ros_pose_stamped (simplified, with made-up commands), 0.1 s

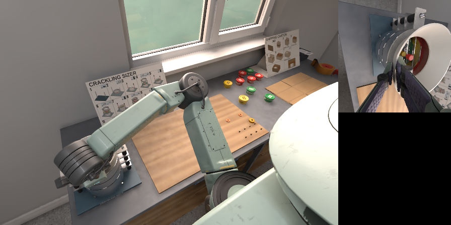R 539 280 198, 44 0 -90, 90 4 44, 6. Base. Camera 180 211 736, 64 -35 -69, -48 -88 0
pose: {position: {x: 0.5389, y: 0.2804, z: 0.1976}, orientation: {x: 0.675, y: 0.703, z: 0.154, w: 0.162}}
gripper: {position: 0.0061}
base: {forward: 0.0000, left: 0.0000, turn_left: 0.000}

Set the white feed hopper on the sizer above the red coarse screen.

pose: {position: {x: 0.5389, y: 0.2804, z: 0.1976}, orientation: {x: 0.676, y: 0.704, z: 0.151, w: 0.160}}
gripper: {position: 0.0193}
